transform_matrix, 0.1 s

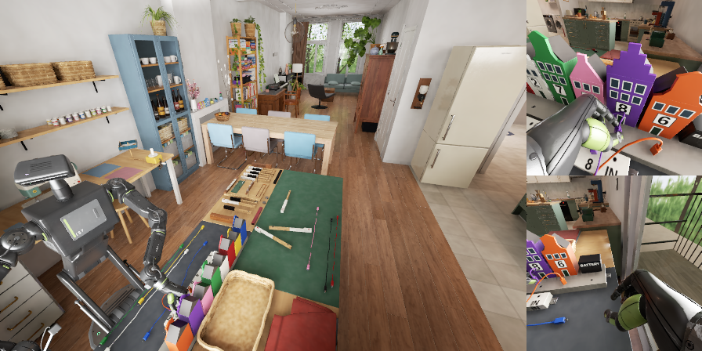R 567 -329 117, 19 58 -79, 95 -32 0, 10, tips 15 29 124, 15 64 125, 6 43 74, -10 40 66, -22 39 60. L 682 -57 78, 41 -47 -78, -74 -67 1, 2, tips 15 -34 125, 16 -58 126, 7 -44 67, -10 -42 59, -21 -40 54. Base. Camera 1247 -374 1077, -37 78 -51, 91 42 -2
right matrix: 0.248 0.949 0.194 0.567 0.750 -0.315 0.581 -0.329 0.613 0.001 -0.790 0.117; gripper: 0.010; thumb: 0.015 0.029 0.124; index: 0.015 0.064 0.125; middle: 0.006 0.043 0.074; ring: -0.010 0.040 0.066; little: -0.022 0.039 0.060
left matrix: 0.529 -0.743 0.410 0.682 -0.575 -0.669 -0.470 -0.057 0.624 0.013 -0.782 0.078; gripper: 0.002; thumb: 0.015 -0.034 0.125; index: 0.016 -0.058 0.126; middle: 0.007 -0.044 0.067; ring: -0.010 -0.042 0.059; little: -0.021 -0.040 0.054
base: 0.000 0.000 0.000

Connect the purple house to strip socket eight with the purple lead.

right gripper: 0.009; little: -0.021 0.039 0.060
left matrix: 0.519 -0.743 0.422 0.681 -0.573 -0.669 -0.472 -0.057 0.634 0.003 -0.774 0.074; gripper: 0.000; thumb: 0.016 -0.049 0.120; index: 0.018 -0.043 0.121; middle: 0.007 -0.044 0.065; ring: -0.011 -0.042 0.058; little: -0.021 -0.041 0.053
